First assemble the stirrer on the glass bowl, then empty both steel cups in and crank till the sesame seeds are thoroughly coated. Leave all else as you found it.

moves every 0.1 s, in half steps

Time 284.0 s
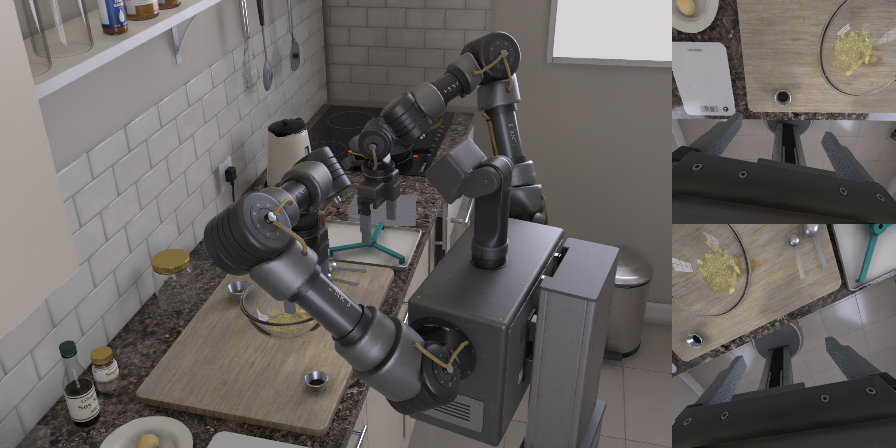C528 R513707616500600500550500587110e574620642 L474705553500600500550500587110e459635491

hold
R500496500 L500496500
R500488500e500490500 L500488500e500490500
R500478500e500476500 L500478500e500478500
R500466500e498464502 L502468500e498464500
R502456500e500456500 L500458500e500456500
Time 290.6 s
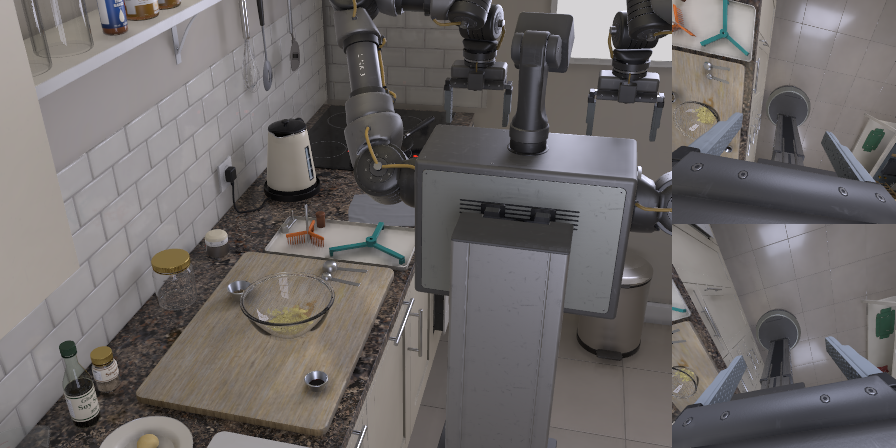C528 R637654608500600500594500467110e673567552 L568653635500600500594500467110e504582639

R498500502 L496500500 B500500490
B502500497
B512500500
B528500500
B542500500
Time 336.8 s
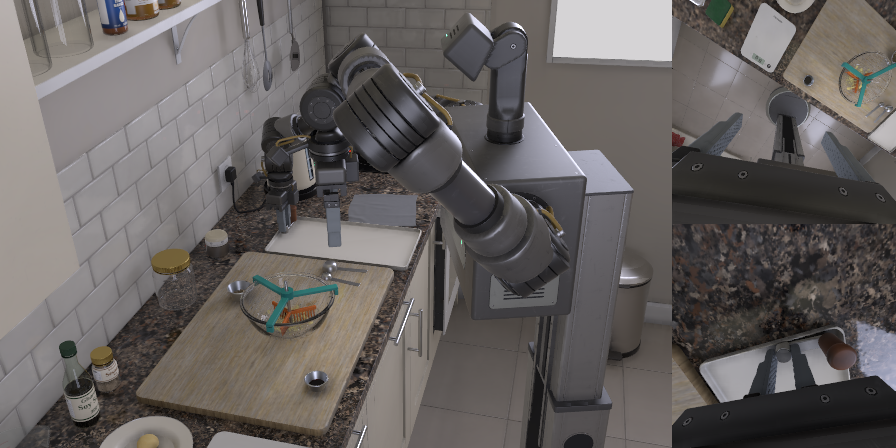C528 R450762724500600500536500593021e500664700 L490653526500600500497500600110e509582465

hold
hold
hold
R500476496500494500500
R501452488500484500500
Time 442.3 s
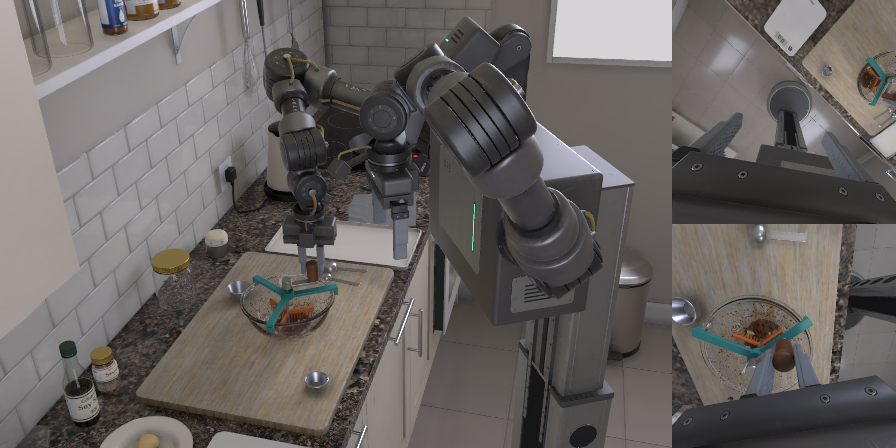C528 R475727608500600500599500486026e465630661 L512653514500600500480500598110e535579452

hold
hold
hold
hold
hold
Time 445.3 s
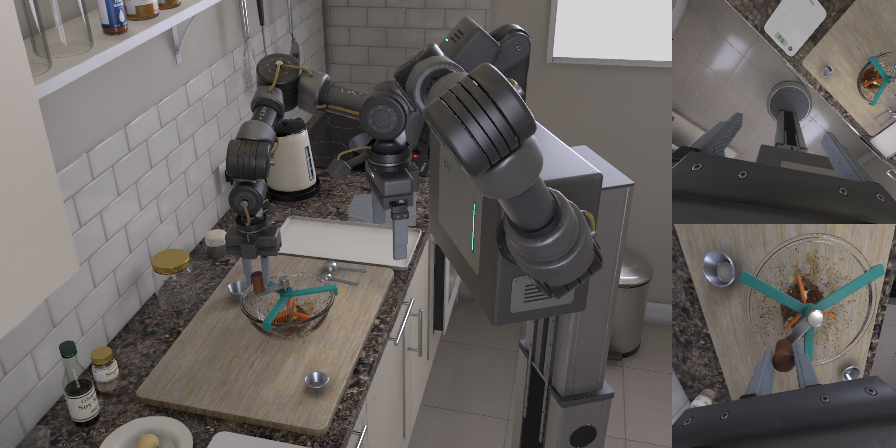C528 R444727601501600500599499485026e461630652 L512653513500600500480500598110e534579452

R502500598
R535500591
R560500579e542496580
R582500555e537496563
R596500528e527496542
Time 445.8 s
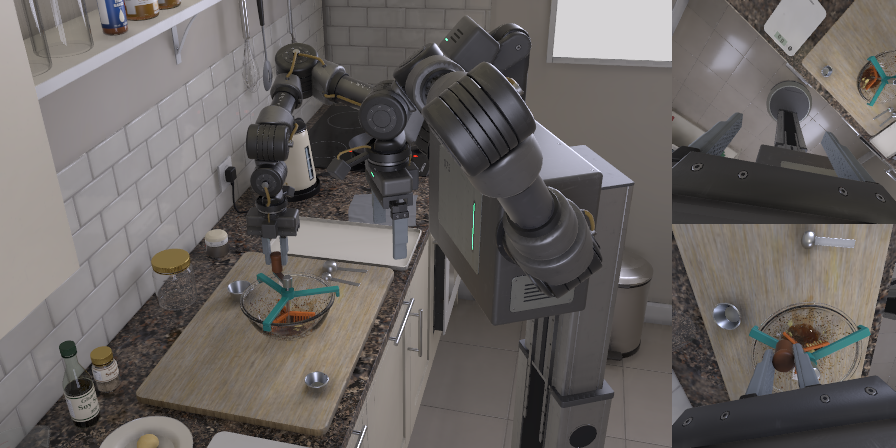C528 R456727620499600500599501485026e471631672 L512653514500600500480500598110e534579452

R599500494e505496506
R593498466
R575498438
R557500418
R528500404
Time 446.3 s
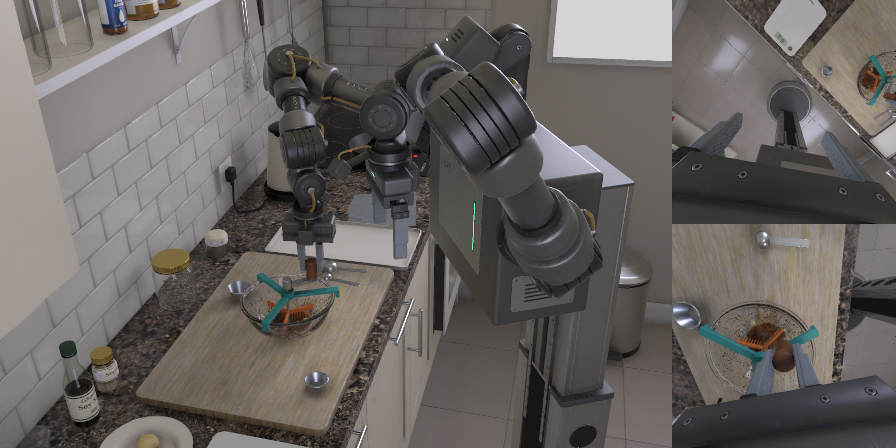C528 R475727609499600501599501485026e466629663 L512653514500600500480500598110e534579452

R500500402e461490394
R467500409e473492413
R442500425e483496438
R430498450
R430498474
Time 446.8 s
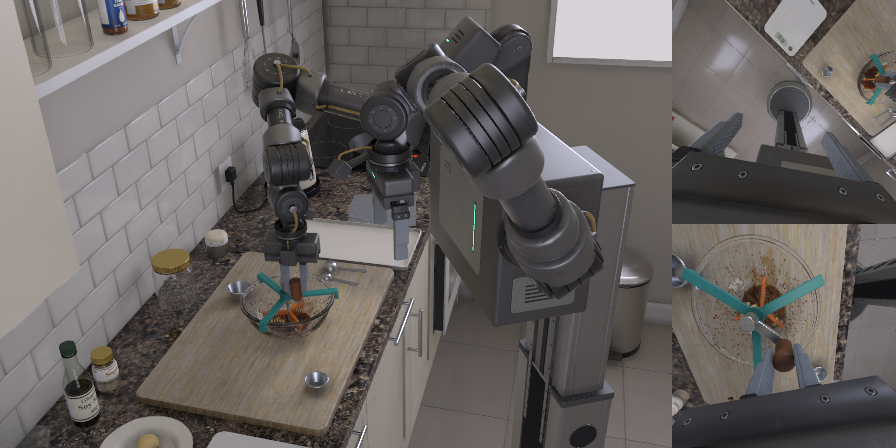C528 R466726591501600501599499485026e460628644 L512653513500600500480500598110e535579452

R443500491
R458500501
R478500502
hold
hold
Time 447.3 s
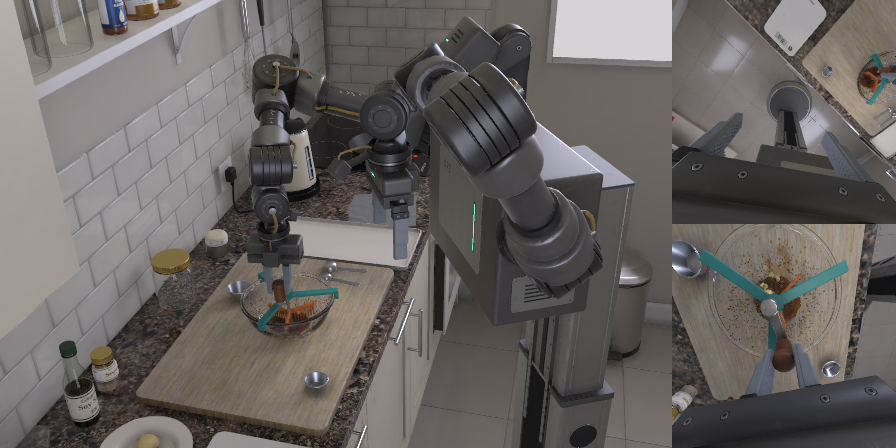C528 R457727590501600500599499485026e460629644 L512653514500600500480500598110e534579452

hold
hold
hold
hold
hold
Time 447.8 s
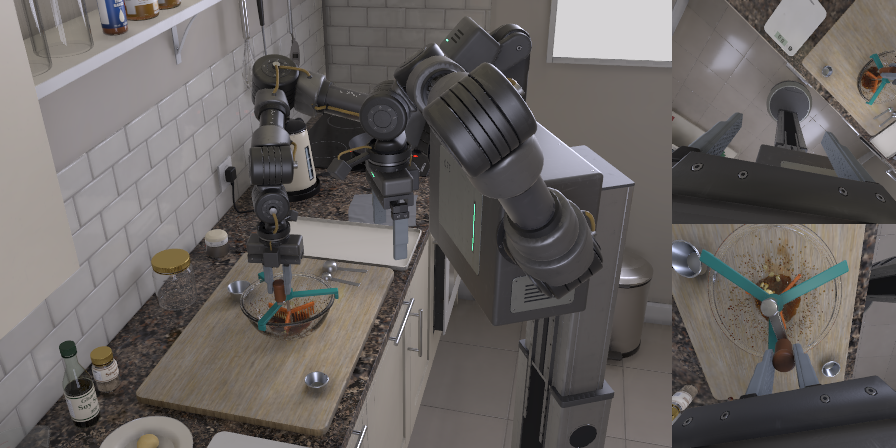C528 R457727590500600500599500485026e460629644 L512653514500600500480500598110e534579452

hold
hold
hold
hold
hold
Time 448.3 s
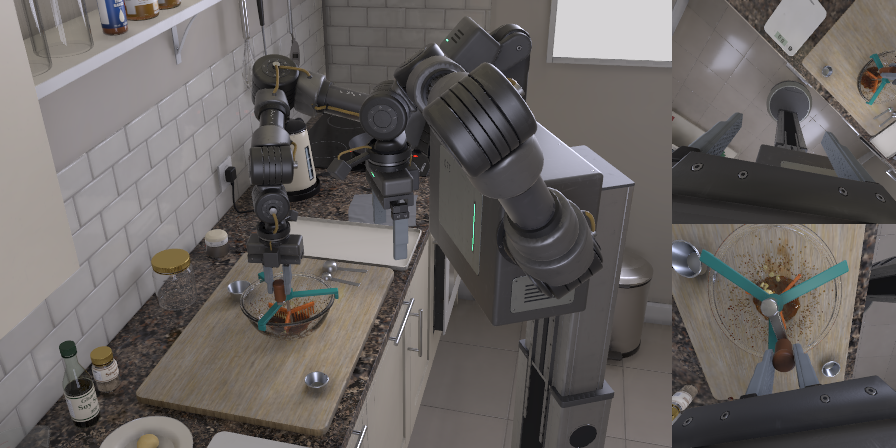C528 R457727590500600500599500486026e460629644 L512653514500600500480500598110e534579452

hold
hold
hold
hold
hold
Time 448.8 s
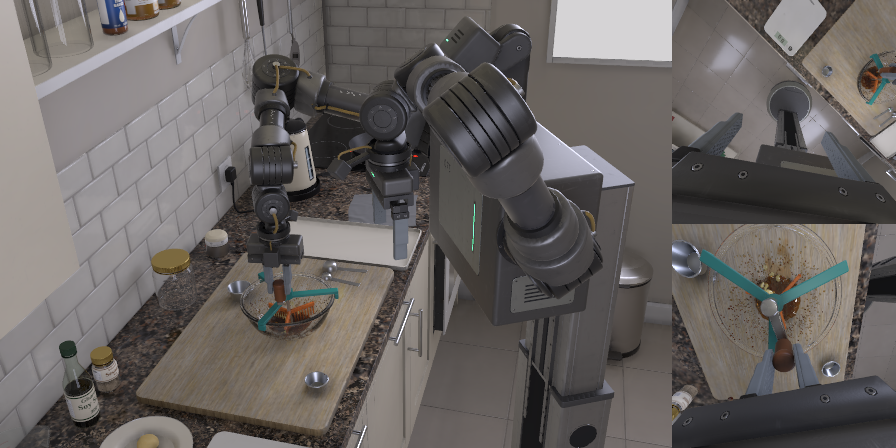C528 R457727590500600500599500486026e460629644 L512653514500600500480500598110e534579452

hold
hold
hold
hold
hold
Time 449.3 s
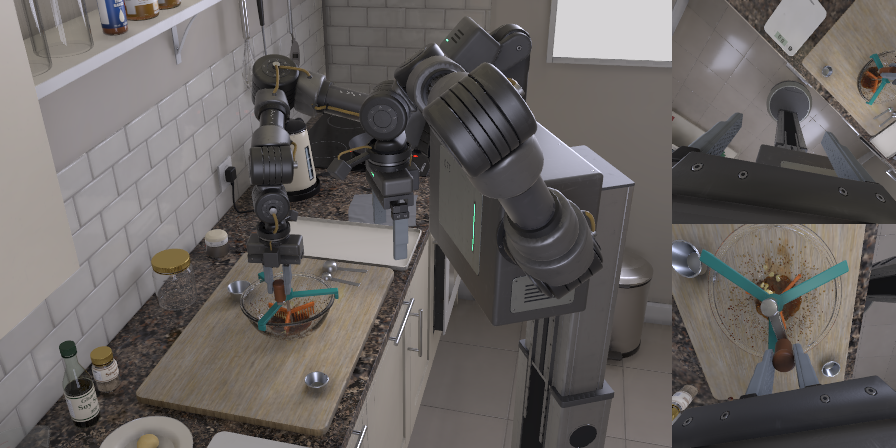C528 R457727590500600500599500486026e460629644 L512653514500600500480500598110e534579452

hold
hold
hold
hold
hold
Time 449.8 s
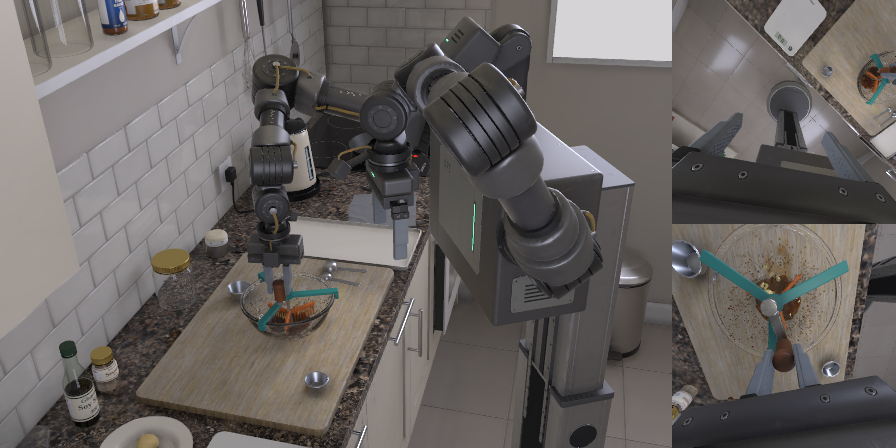C528 R457727590500600500599500486026e460629644 L512653514500600500480500598110e534579452

hold
hold
hold
hold
hold
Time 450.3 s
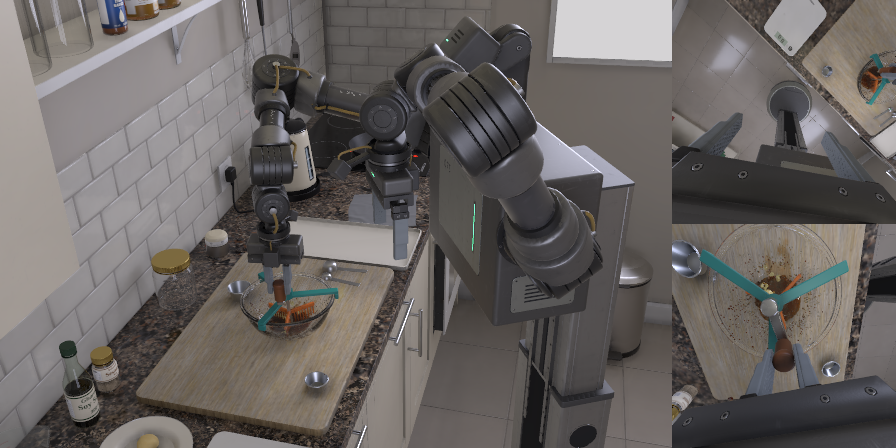C528 R457727590500600500599500486026e460629644 L512653514500600500480500598110e534579452

hold
hold
hold
hold
hold
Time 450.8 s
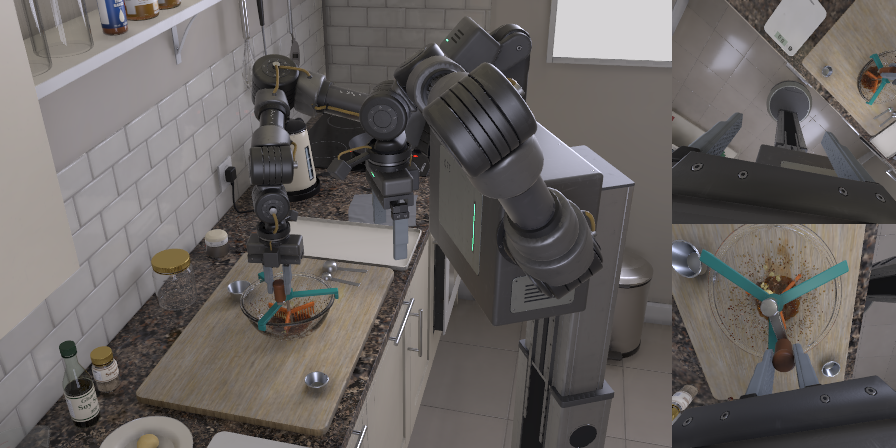C528 R457727590500600500599500486026e460629644 L512653514500600500480500598110e534579452

hold
hold
hold
hold
hold
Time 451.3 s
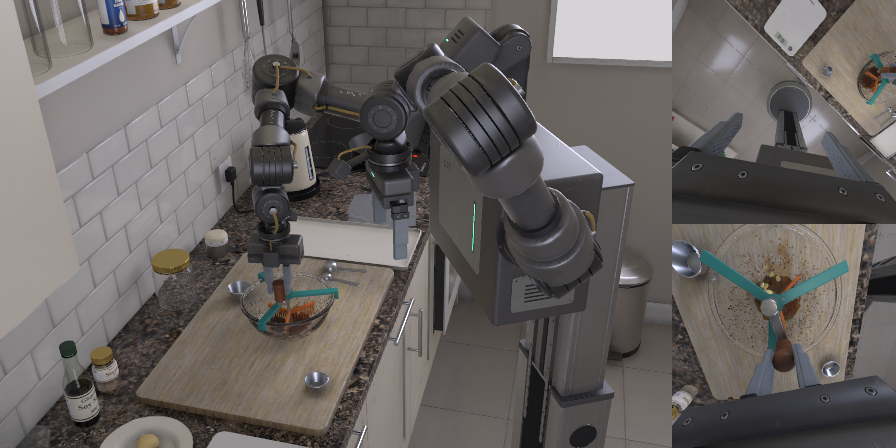C528 R457727590500600500599500486026e460629644 L512653514500600500480500598110e534579452

hold
hold
hold
hold
hold
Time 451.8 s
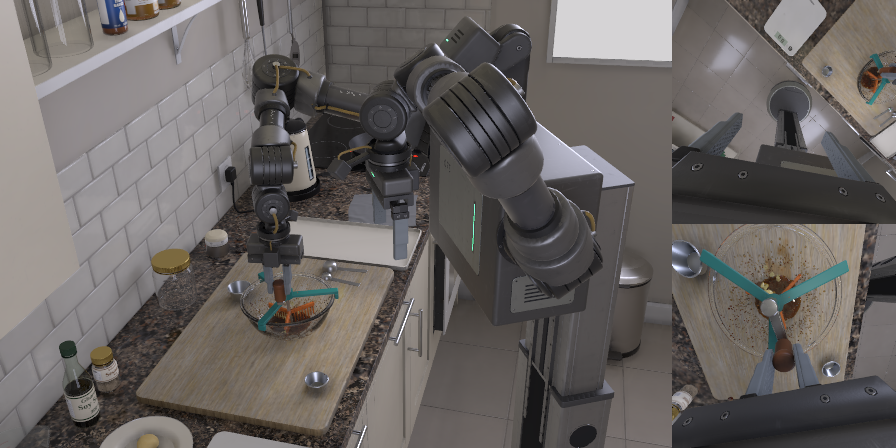C528 R457727590500600500599500486026e460629644 L512653514500600500480500598110e534579452

hold
hold
R512500499
R528500500
R551500508
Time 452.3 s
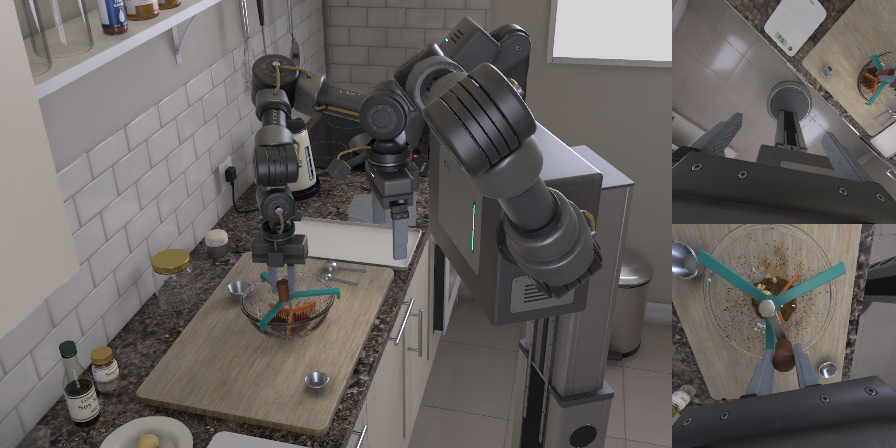C528 R461726590500600500599500486026e460628643 L512653514500600500480500598110e534579452

R569500520
R573500540e508494527
R563500559e512496545
R540500574e521498566
R521502582e527504583
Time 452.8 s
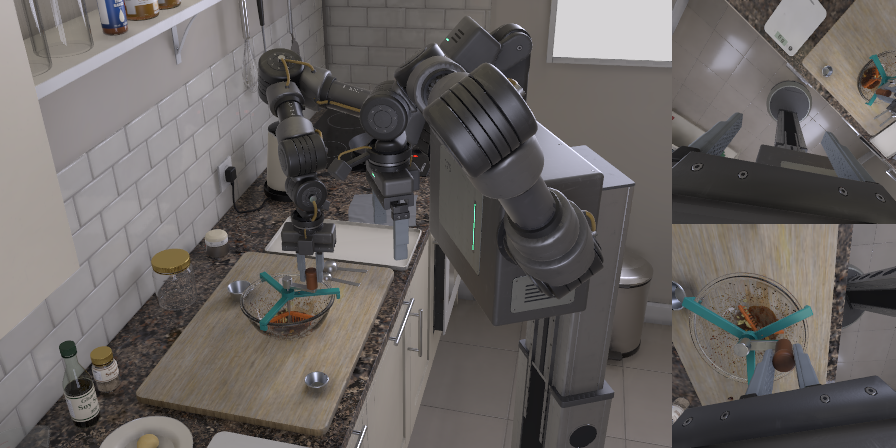C528 R475726602500600500599500486026e462628652 L512653513500600500480500598110e534579452

R497502582e534506593
R480500577e537508585
R471500558
R473500534
R491500507
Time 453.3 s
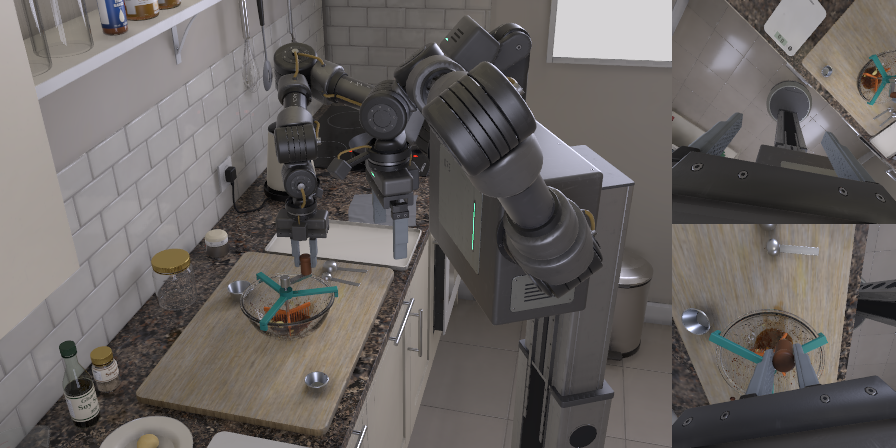C528 R471727616500600500599500486026e470630670 L512653514500600500480500598110e534579452

R511498483
R526498456
R530498434
R519500419
R499500416e467492411
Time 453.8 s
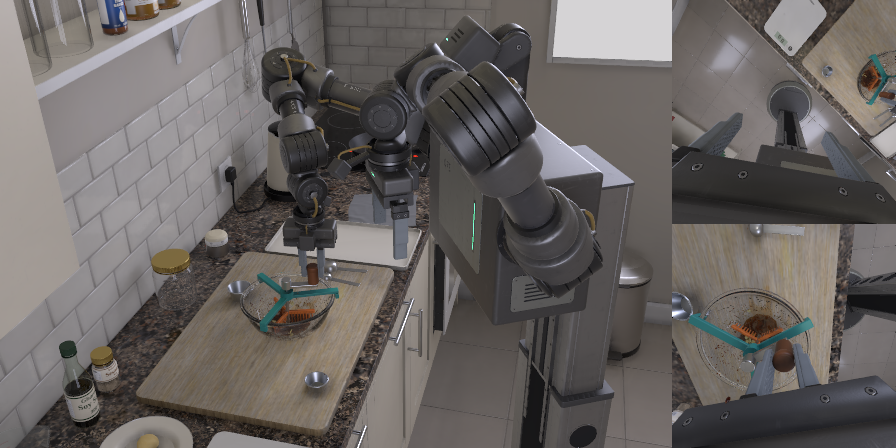C528 R475727603500600501599500486026e464629657 L512653514500600500480500598110e534579452

R472500421e478490426
R453500432
R436498449
R427500466
R435500485
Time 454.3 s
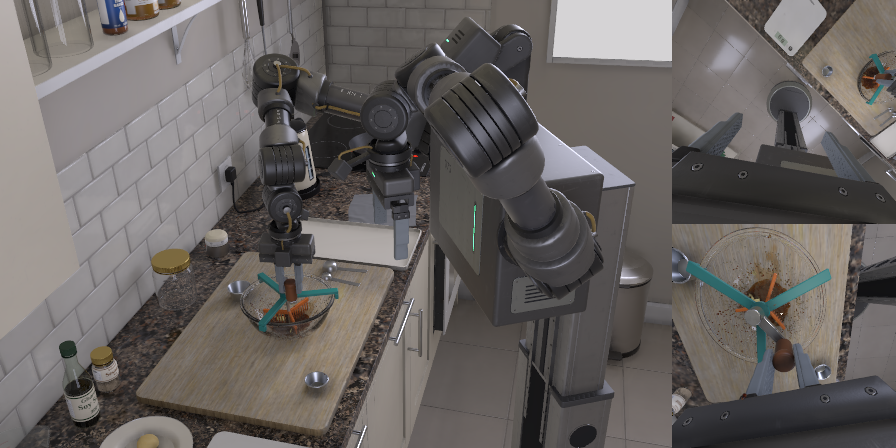C528 R462727589501600500599499485026e460628643 L512653513500600500480500598110e535579452

R456500500
R490500503
R520500504
R551500508
R571500520
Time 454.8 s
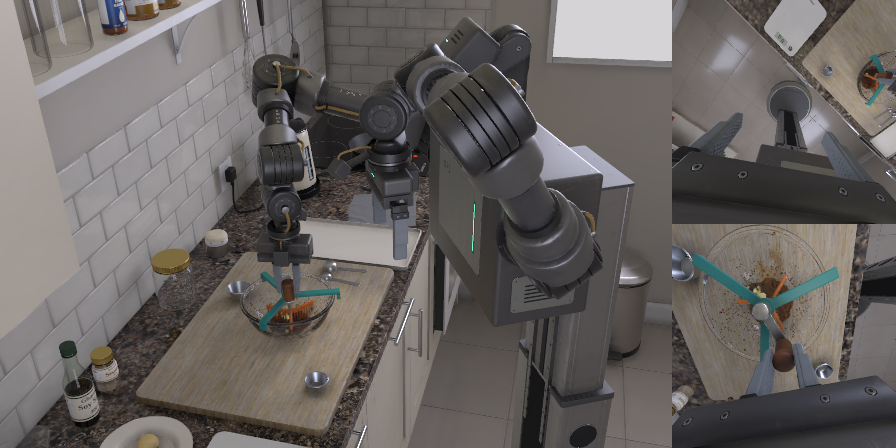C528 R464726590499600500599501486026e460628644 L512653513500600500480500598110e535579452

R573500540e508494527
R561500559e512494543
R540500574e521496566
R521502582
R497502582
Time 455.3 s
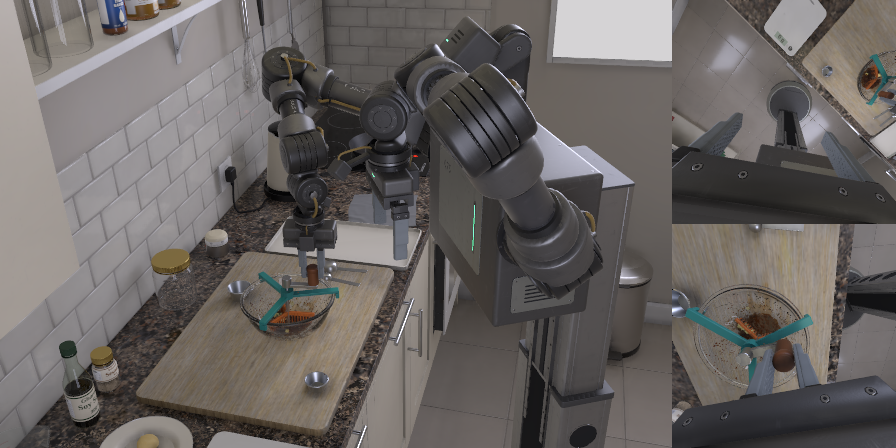C528 R475727606500600500599500486026e464628657 L512653514500600500480500598110e535580452

R479500579
R471500558
R473500534
R492498505
R511498483
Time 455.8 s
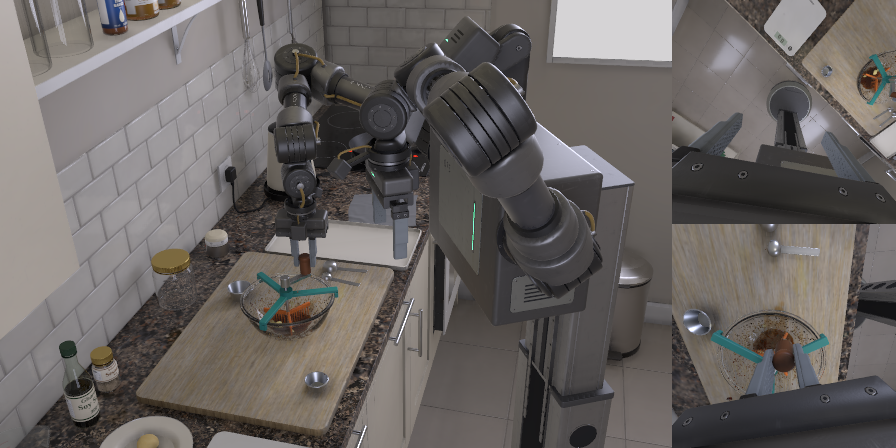C528 R470727616500600500599500486026e470630671 L512653514500600500480500598110e535579452

R528498454
R532500434e464488425
R517500419e461488411
R497500415e467490411
R473500419e476496426
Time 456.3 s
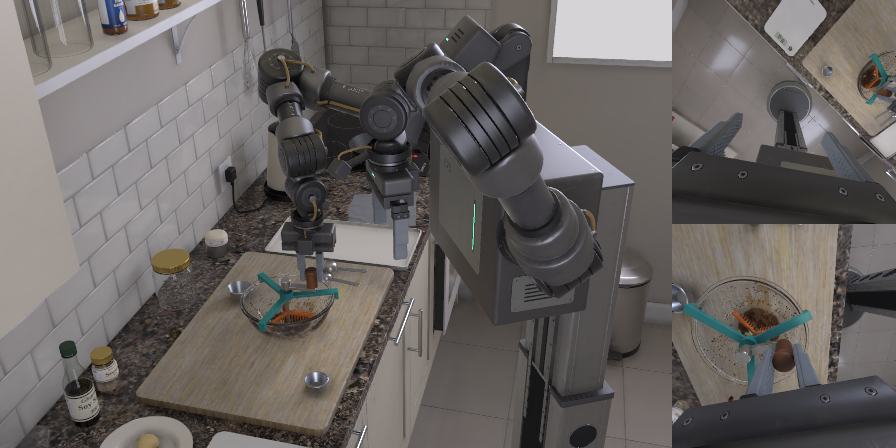C528 R474727599500600501599500486026e462628652 L512653513500600500480500598110e534579452

R454500430e483500442
R436498449e489504463
R427498466e494502479
R437500487e499500494
R458500501
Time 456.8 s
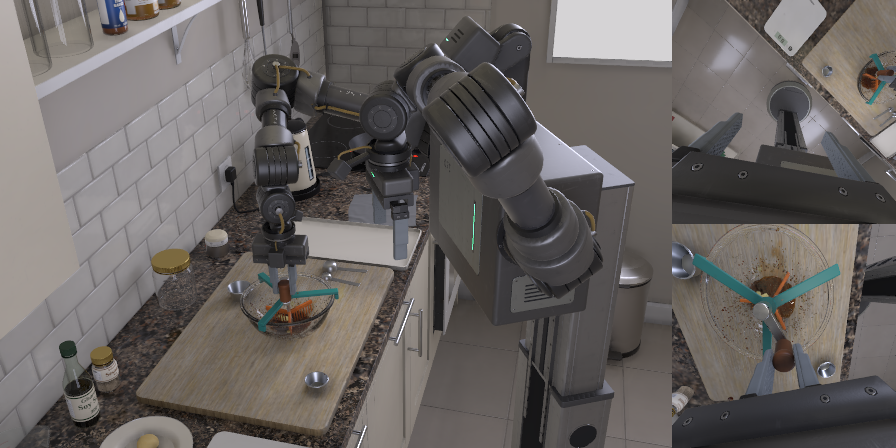C528 R459727589501600500599499485026e459628643 L512653514500600500480500598110e534579452

R490500503
R516500501
R532500503
R534500505
R522500504
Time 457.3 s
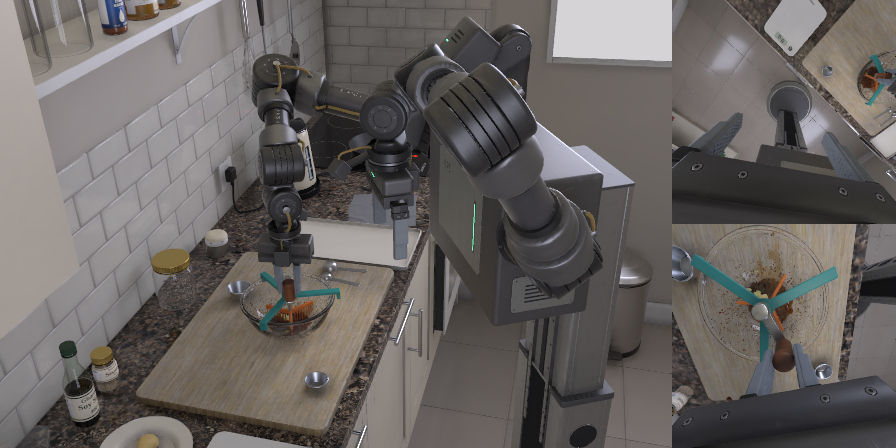C528 R463726590500600500599500486026e460628643 L512653513500600500480500598110e535579452

R510500503
hold
hold
hold
hold
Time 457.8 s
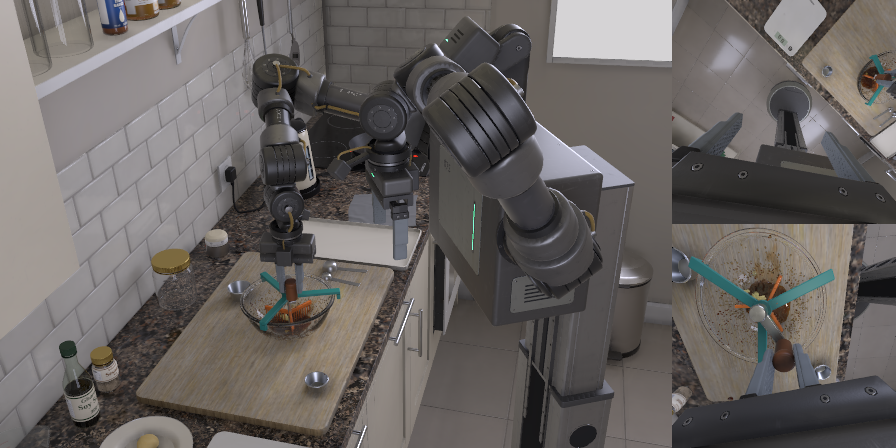C528 R464726590500600500599500486026e460628644 L512653514500600500480500598110e534579452

hold
R502500502
hold
hold
hold
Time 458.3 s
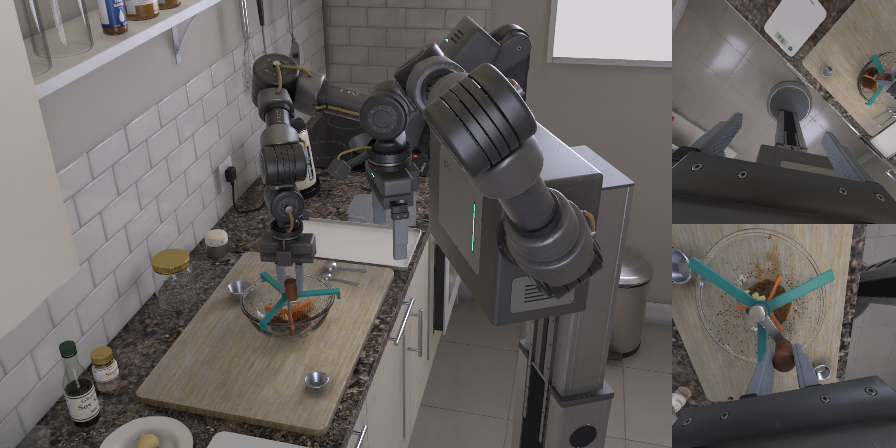C528 R464726590500600500599500486026e460628644 L512653513500600500480500598110e534579452

hold
hold
hold
hold
hold
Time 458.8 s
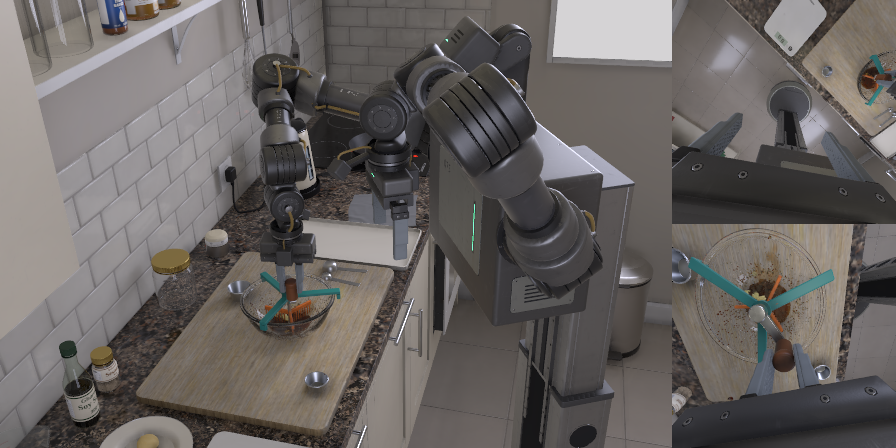C528 R464726590500600500599500486026e460628644 L512653513500600500480500598110e534579452

hold
R502500502500500500524
hold
hold
R500500500
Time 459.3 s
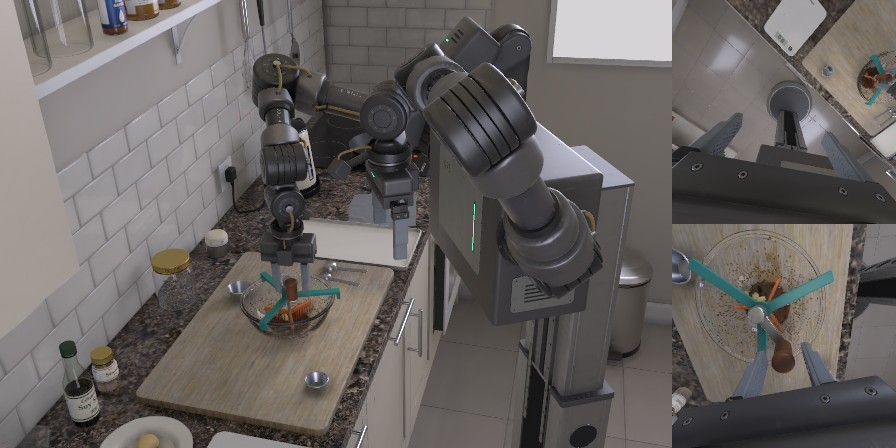C528 R464727591500600500599500486050e460628644 L512653514500600500480500598110e534579452

hold
hold
hold
R500484500
R500462500
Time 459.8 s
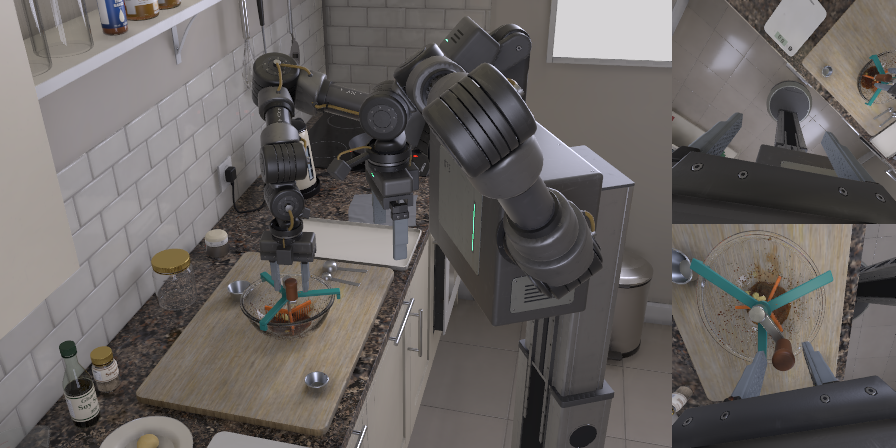C528 R464726590500600500599500486050e460628644 L512653513500600500480500598110e534579452

R506436499
R516418497
R539418491e526432500
R561432485
R570450482
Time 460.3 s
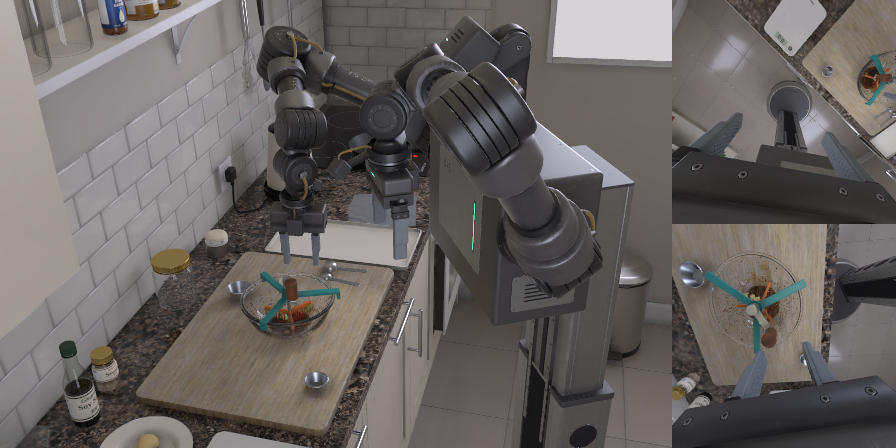C528 R473707588499600500599501486050e465614645 L512653514500600500480500598110e534579452

R564464483500500498500
R541480489
hold
R504500500
hold
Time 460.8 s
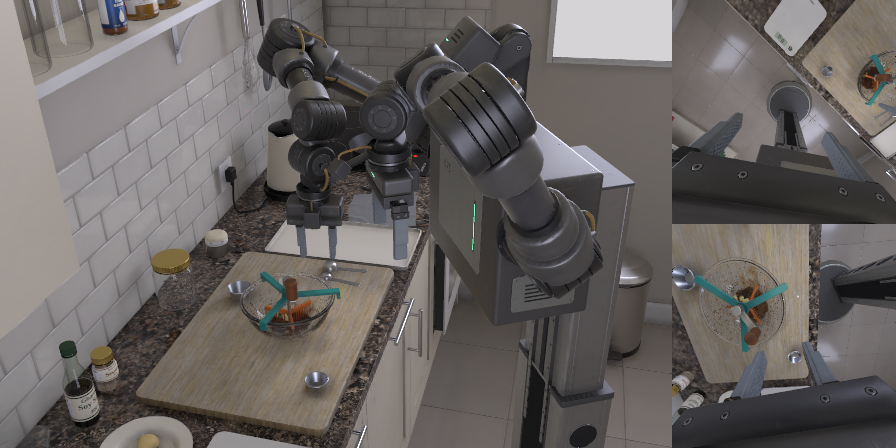C528 R480703587500600500599500486050e467609642 L512653514500600500480500598110e534579452

R500500500
hold
hold
hold
hold
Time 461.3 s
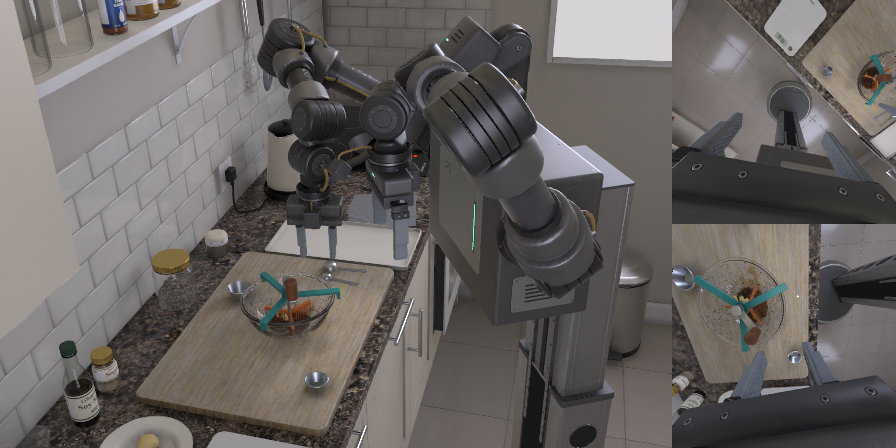C528 R480703586500600500599500486050e467609642 L512653513500600500480500598110e534579452

R498500500
hold
hold
hold
hold
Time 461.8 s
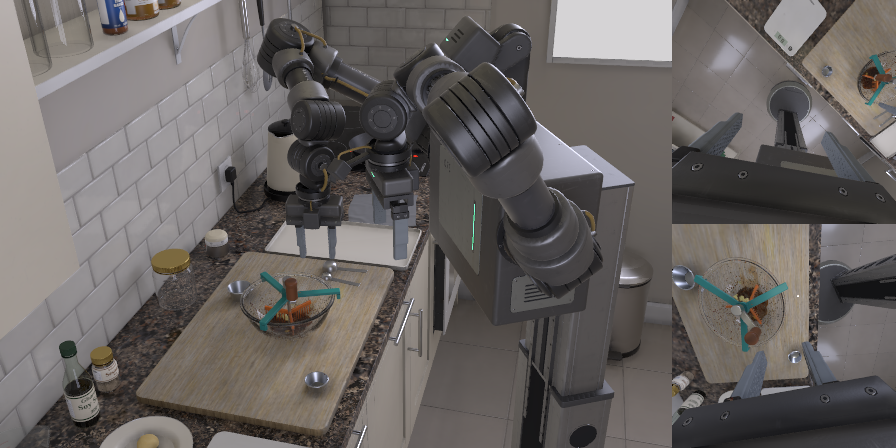C528 R479703586500600500599500486050e467609642 L512653514500600500480500598110e534579452

hold
hold
hold
hold
hold
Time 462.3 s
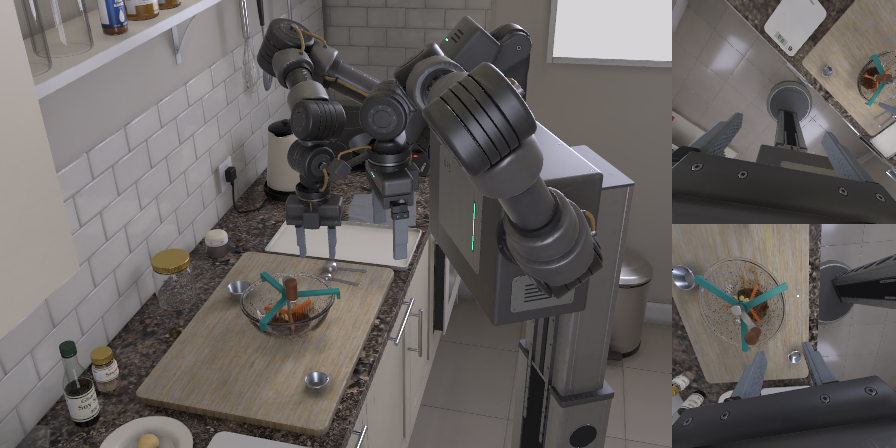C528 R479703586500600500599500486050e467609642 L512653514500600500480500598110e534579452

hold
hold
hold
hold
hold
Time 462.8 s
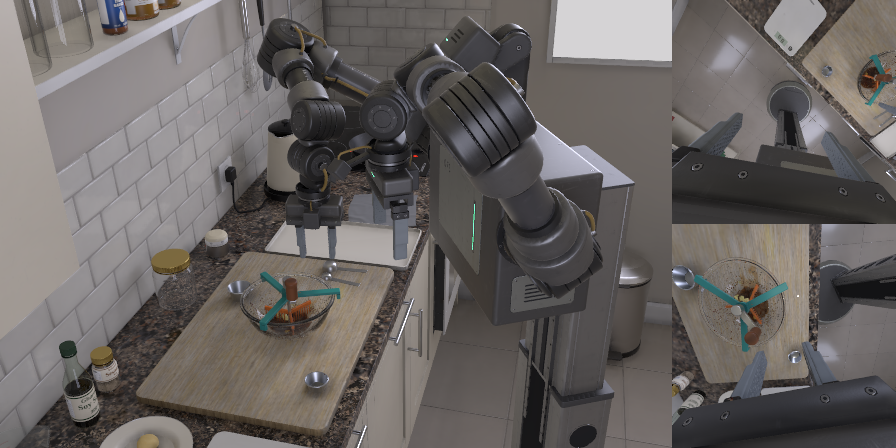C528 R479703586500600500599500486050e467609642 L512653514500600500480500598110e534579452

hold
hold
hold
hold
hold
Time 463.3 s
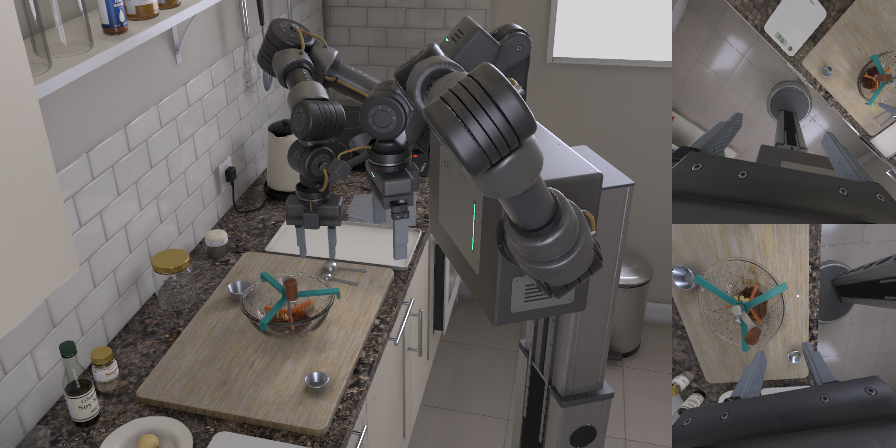C528 R479703586500600500599500486050e467609642 L512653514500600500480500598110e534579452

hold
hold
hold
hold
hold
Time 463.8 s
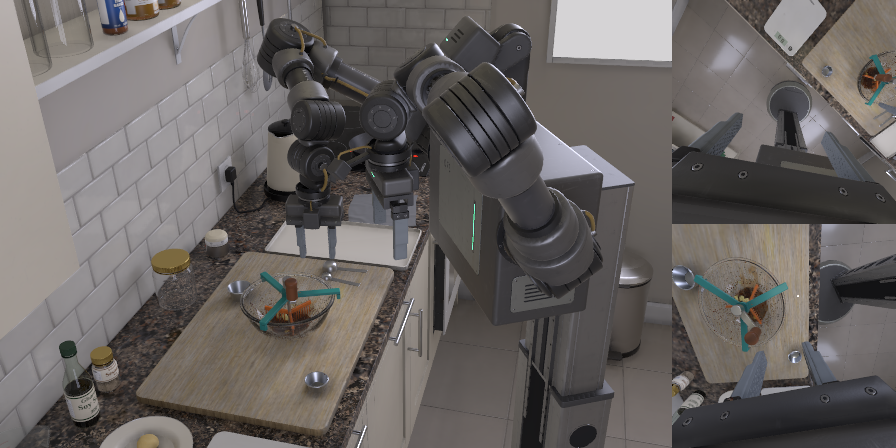C528 R479703586500600500599500486050e467609642 L512653514500600500480500598110e534579452

done
